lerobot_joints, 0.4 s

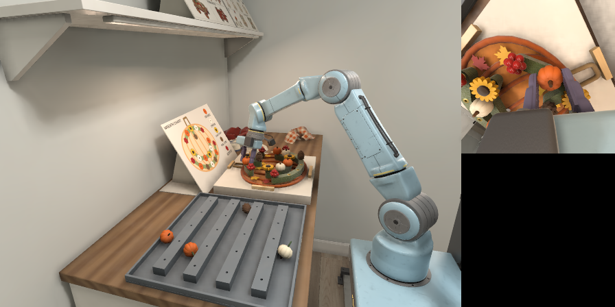R joints 36 31 9 86 -6 74 -120, 562 -225 949, 15 27 -95, 90 -44 2, 34. Torso joints 408. Base. Camera 291 802 1363, 30 -89 -34, -95 -31 -4
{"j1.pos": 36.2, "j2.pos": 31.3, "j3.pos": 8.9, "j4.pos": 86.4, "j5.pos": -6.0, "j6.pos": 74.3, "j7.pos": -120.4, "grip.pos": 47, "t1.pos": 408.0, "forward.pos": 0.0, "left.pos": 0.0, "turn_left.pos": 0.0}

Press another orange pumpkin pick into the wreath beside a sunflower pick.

{"j1.pos": 36.2, "j2.pos": 32.2, "j3.pos": 9.0, "j4.pos": 87.2, "j5.pos": -5.3, "j6.pos": 72.3, "j7.pos": -120.2, "grip.pos": 0, "t1.pos": 407.7, "forward.pos": 0.0, "left.pos": -0.2, "turn_left.pos": 0.0}
